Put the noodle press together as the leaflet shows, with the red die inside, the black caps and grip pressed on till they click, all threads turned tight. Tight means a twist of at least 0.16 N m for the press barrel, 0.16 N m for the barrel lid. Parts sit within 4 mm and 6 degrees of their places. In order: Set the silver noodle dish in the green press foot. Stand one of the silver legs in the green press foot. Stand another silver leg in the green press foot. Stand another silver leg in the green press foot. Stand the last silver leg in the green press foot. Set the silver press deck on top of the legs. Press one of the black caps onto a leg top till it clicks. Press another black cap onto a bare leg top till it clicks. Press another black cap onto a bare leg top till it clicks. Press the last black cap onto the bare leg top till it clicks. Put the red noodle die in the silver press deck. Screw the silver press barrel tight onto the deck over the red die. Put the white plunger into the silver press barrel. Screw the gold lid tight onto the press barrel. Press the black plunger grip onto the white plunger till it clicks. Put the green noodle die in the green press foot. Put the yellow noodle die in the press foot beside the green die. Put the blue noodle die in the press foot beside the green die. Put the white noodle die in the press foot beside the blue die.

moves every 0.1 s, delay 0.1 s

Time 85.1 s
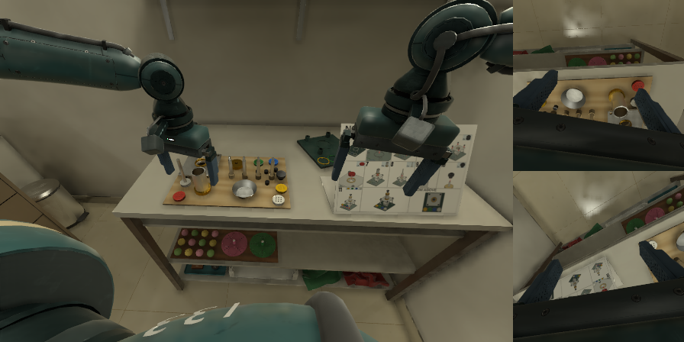C541 R556558309500600500405500532110e607493255 L465574329500600499405500531110e402500295 E519540

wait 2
L499500503501500500500
L498499507504499499500
L497498512506498498500
L495497516508497498500e496498494
L493495521510497498500e495497492
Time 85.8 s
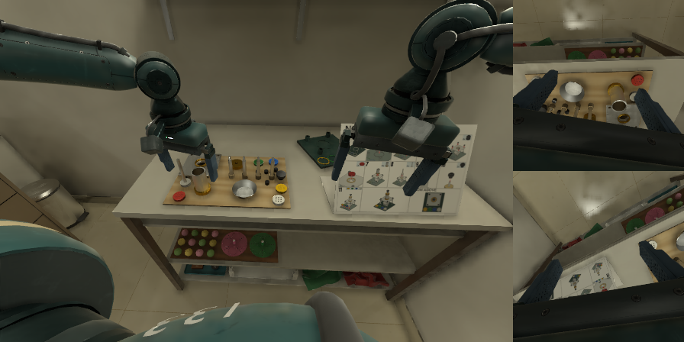C541 R556558309500600500405500532110e607493255 L464573333501600506404500530110e400501294 E519540

L492493525513497497500e493498490
L491491529515496496500e492500489
L489488532517496496500e490501488
L487485535519497495500e489502486
L486481536520497495500e488503485
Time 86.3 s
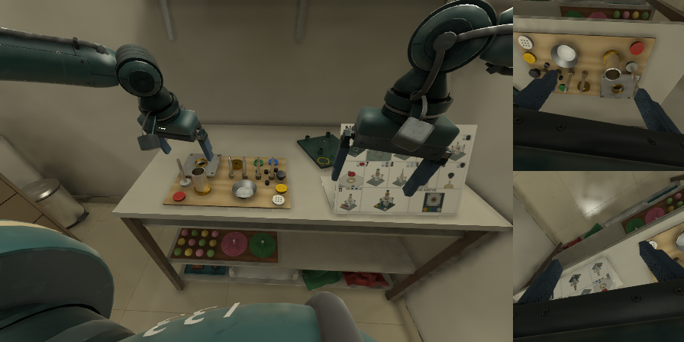C541 R556559309500600500405500532110e607493255 L459568348506594532403499523110e396500289 E519540

L485478536521498495500e488505485
L485474536523499494500e487506483
L485471534524500494500e486507482
L485468531524501494500e486510483
L487466528525503494500e486512484
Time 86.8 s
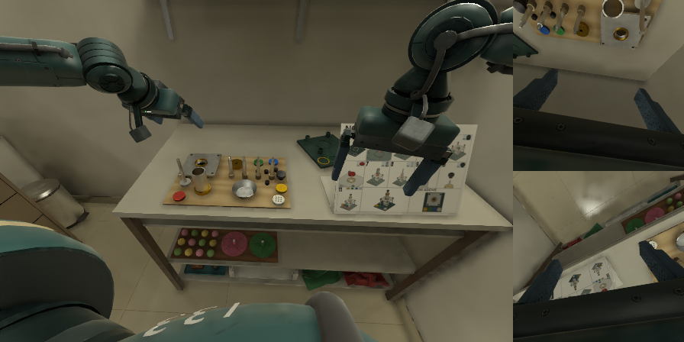C541 R556558309500600500405500532110e607493255 L451555367515572567402501521110e390503280 E519540

L489465524525505495500e486514484
L492465518525507496500e487516485
L497466512524510496500e487518486
L502468506523512497500e488520488
L507471501523514499500e489523491
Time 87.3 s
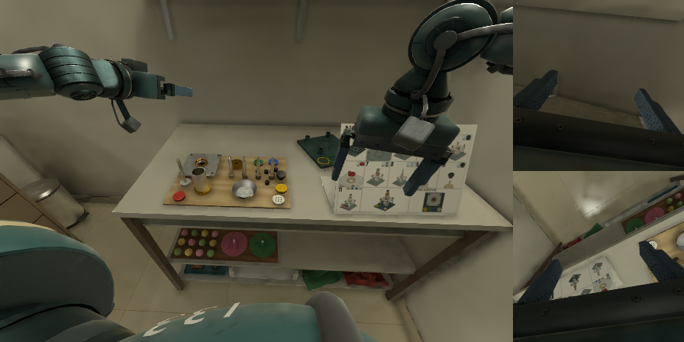C541 R556558309500600500405500532110e607493255 L448537378532534589406497534110e383510272 E519540

L513476495522517500500e491524494
L519482488520519502500e492525496
L525488482518521504500e494525499
L530495477517522506500
L533503474515524509500e497521504
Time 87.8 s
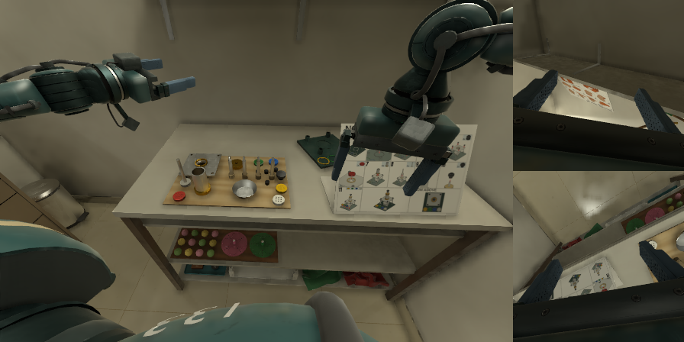C541 R556558309500600500405500532110e607493255 L458526372561503579423477560110e378523269 E519540

L536511470514525511500e499521508
L536520467512525514500e500520510
L535526464511525517500e501518512
L531534464509525520500e502514513
L526540466508524522500e505511515
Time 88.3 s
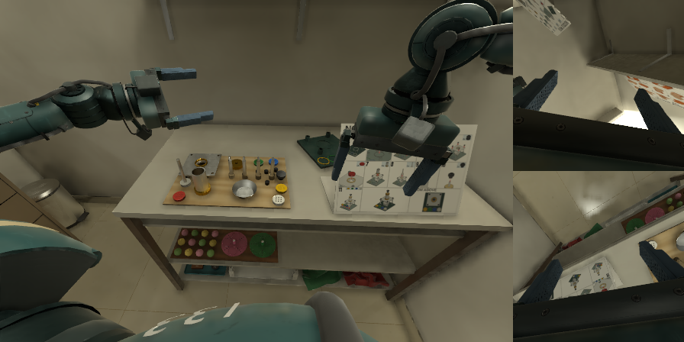C541 R556558309500600500405500532110e607493255 L477535354590508544467447578110e378534273 E519540

L520545469508523525500
L513548473507521527500
L504550479507518529500e507507517
Re500498500 L496549485507515530500e507499516
L489546491507513531500e508496517
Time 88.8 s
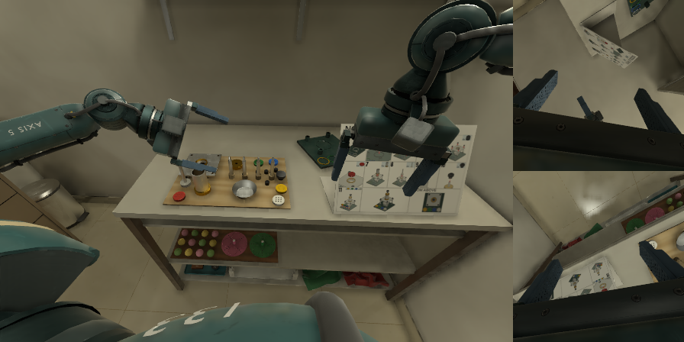C541 R556559309500600500405500532110e607493255 L484561340587548512526436572110e381540281 E519540

Re500500499 L480548496509512536500e509494517
Re500500498 L473541504509508535500e508492516
L469530510509505532500e508492512
L466521514509502531500e508491512
L464515517509500529500e507490510
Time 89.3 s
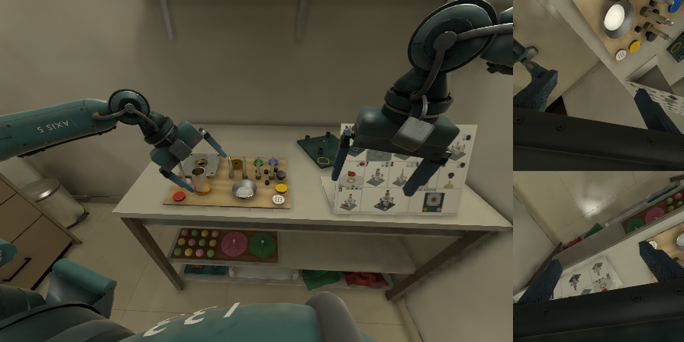C541 R556558309500600500405500532110e607492255 L471580341547588511570455556110e385536289 E519540

L463508519510499528500e507488509
L463500520511497526500e507488508
L465494520511496524500e505488506
L467491519510495521500e506489506
L469488517510495519500e505489504
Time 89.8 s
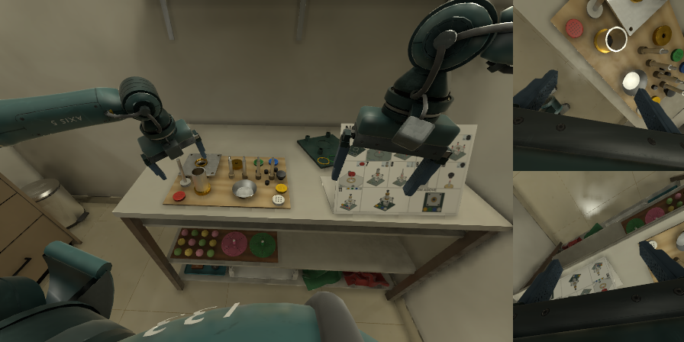C541 R556558309500600500405500532110e607492255 L452581351500595530583483553110e388530294 E519540

L473486515510495517500e504490503
L476485513509495515500e504491503
L480486510507496513500e503491502
L483487508506496510500
L487489506505496508500
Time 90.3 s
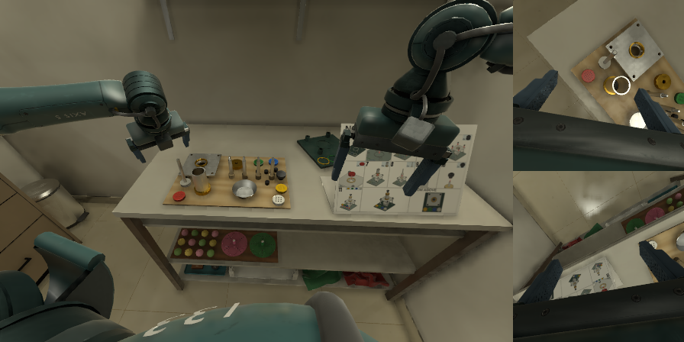C541 R556558309500600500405500532110e607492255 L438574359471586543581498559110e390525295 E519540

L491492504504498505500
L495495503502499503500
hold
hold
hold
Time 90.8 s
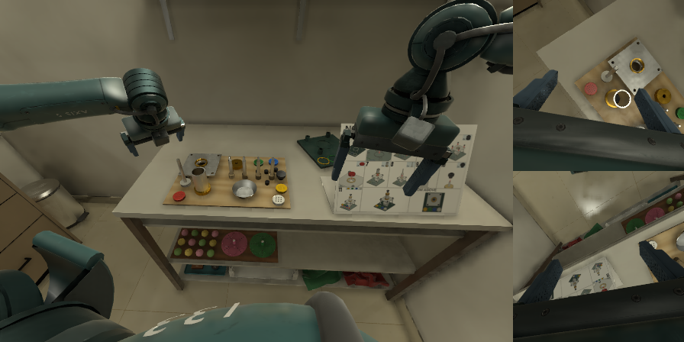C541 R556558309500600500405500532110e607492255 L435571360464581546579500562110e390524295 E519540

B502499498
L500500500 B510495491
B523490481
B536484470
L502501502500500501500 B546478461
B552475456
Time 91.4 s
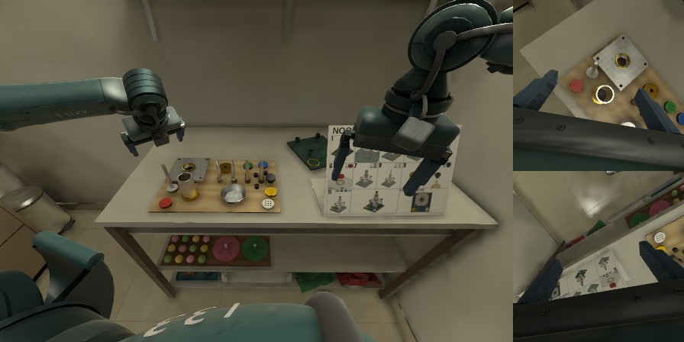C541 R556558309500600500405500532110e607492255 L435571360464581546579500561110e391524296 E519540

B554474454
L501500500 B551475456
B545478462
B536483470
B524489479
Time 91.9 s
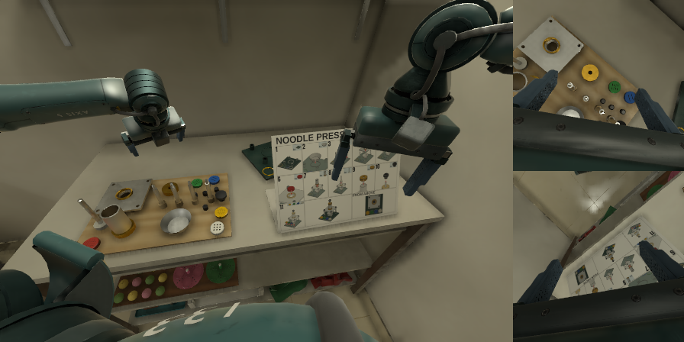C541 R556559309500600499405500532110e607492255 L435571360463581546579501562110e390524295 E519540

hold
B501500498
B500500500
B502499498
B503499497
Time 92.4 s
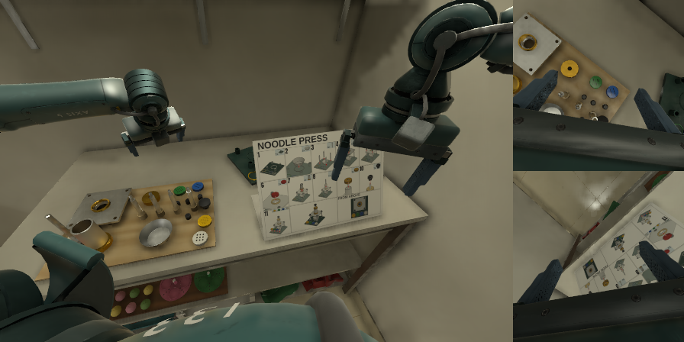C541 R556558309500600500405500532110e608492256 L435571360464581546579500562110e391524296 E519540

B504498496
B506498496
B507497495
B507497495
B507497494
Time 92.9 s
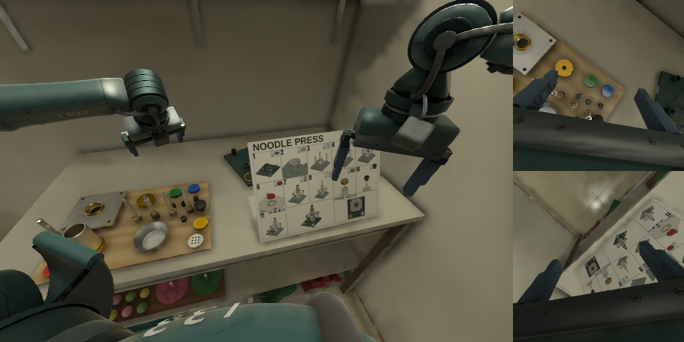C541 R556558309500600500405500532110e607492255 L435571360464581546579500561110e391524296 E519540

B508497493
B508496493
B509496493
B509496492
B510496492
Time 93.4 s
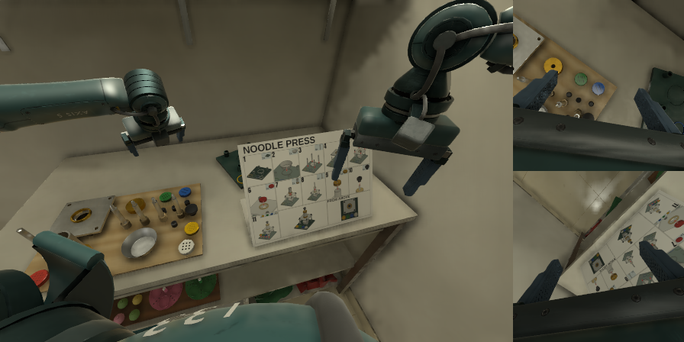C541 R556558309500600500405500532110e607492255 L435571360464581546579500561110e391524295 E519540

B510495492
B510495492
B509496491
B509496491
B510496492
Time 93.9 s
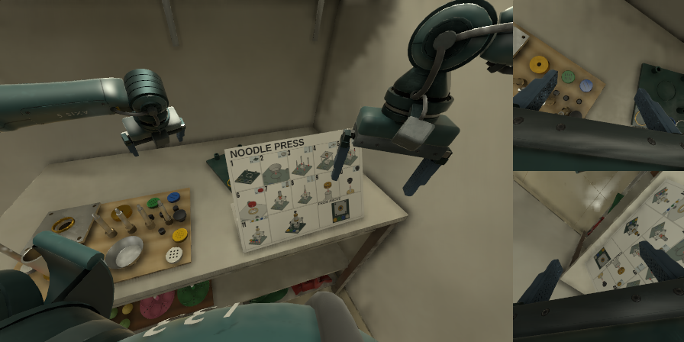C541 R556558309500600500405500532110e607492255 L435571360464581546579500562110e390524295 E519540

B510496493
B509496493
B508496493
B508496493
B507497493
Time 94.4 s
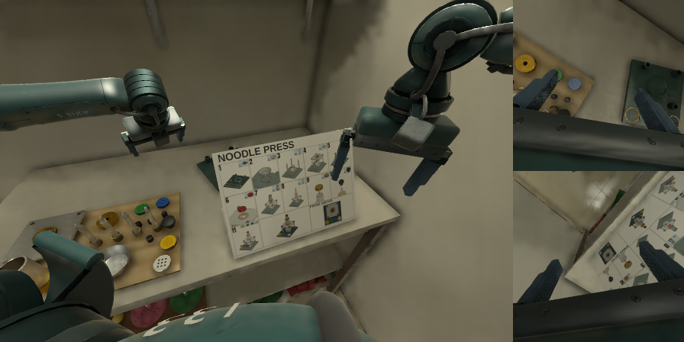C541 R556558309500600500405500532110e607492255 L435571360464581546579500561110e391524295 E519540

B507497494
B506498495
B505498496
B504498497
B503498497
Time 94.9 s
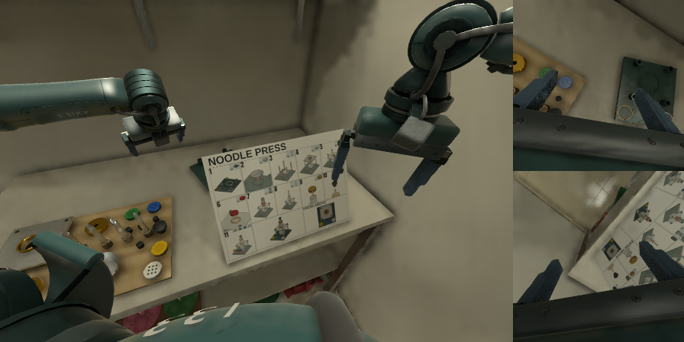C541 R556558309500600500405500532110e607492255 L435571360464581546579500561110e391524295 E519540

B502499498
B502500499
hold
hold
B500499499
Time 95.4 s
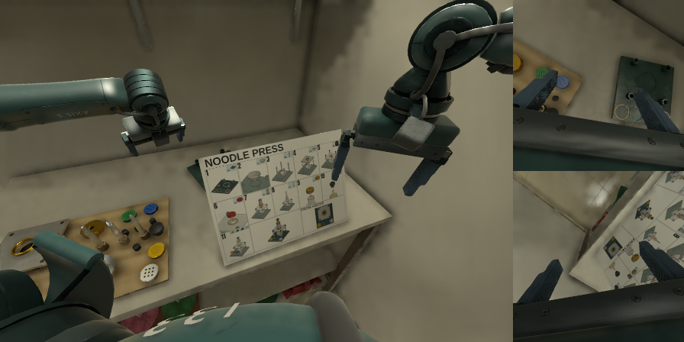C541 R556558309500600500405500532110e607492255 L435571360464581546579500561110e391524295 E519540

hold
B502499499
B502499498
B503499498
B503499498
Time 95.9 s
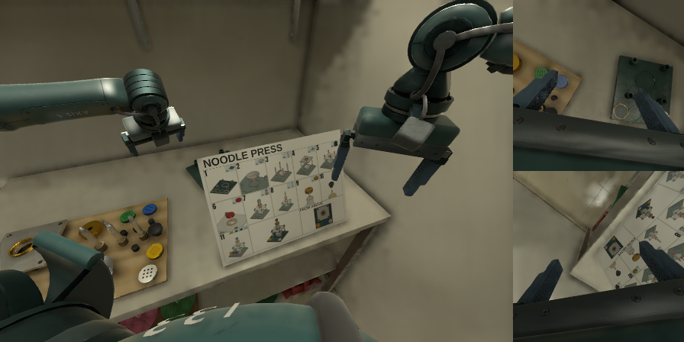C541 R556558309500600500405500532110e607492255 L435571360464581546579500561110e391524295 E519540

B503499498
B503499497
B503498497
B504498496
B504498496
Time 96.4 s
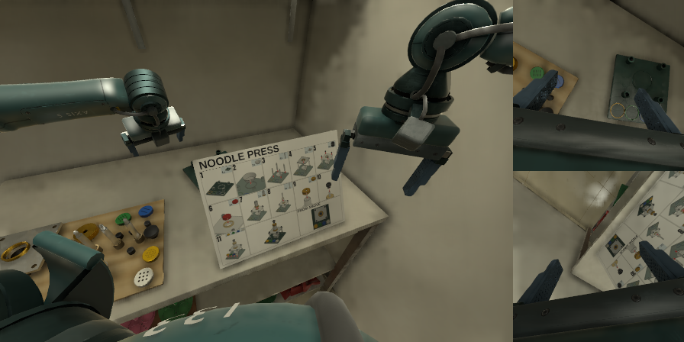C541 R556558309500600500405500532110e607492255 L435571360464581546579500561110e391524295 E519540

B504498496
B505498497
B505498496
B505498496
B505498496
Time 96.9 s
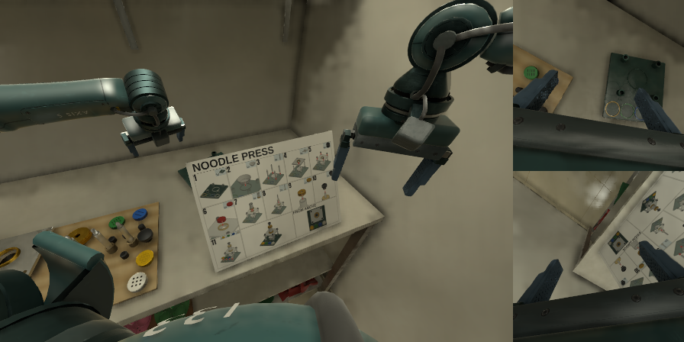C541 R556558309500600500405500532110e607492255 L435571360464581546579500561110e391524296 E519540

B505498496
B505498496
B505498496
B505498496
B504498496
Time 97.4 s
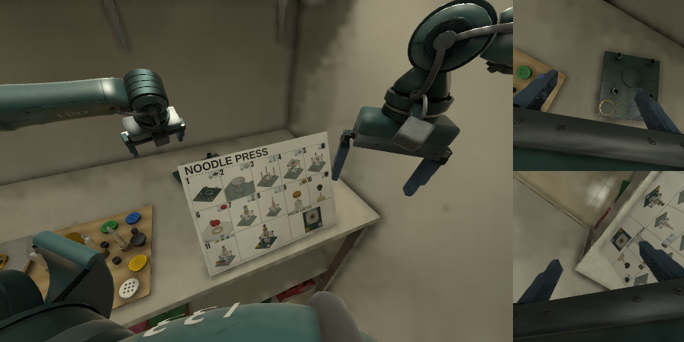C541 R556558309500600500405500532110e607492255 L435571360464581546579500561110e391524295 E519540

B504498496
B505498496
B505498496
B504498496
B504498497
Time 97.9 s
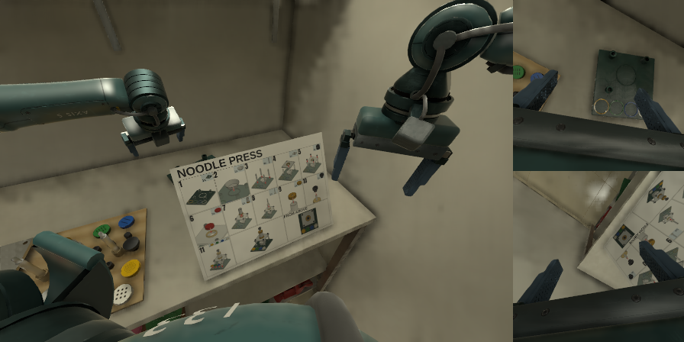C541 R556558309500600500405500532110e607492255 L435571360464581546579500561110e391524295 E519540

B504498497
B503499497
B503499497
hold
B502499499
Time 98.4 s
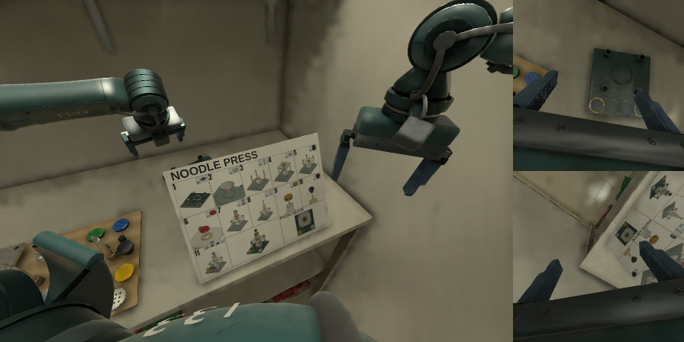C541 R556558309500600500405500532110e607492255 L435571360464581546579500561110e391524295 E519540

B502499498
hold
B501499499
hold
hold
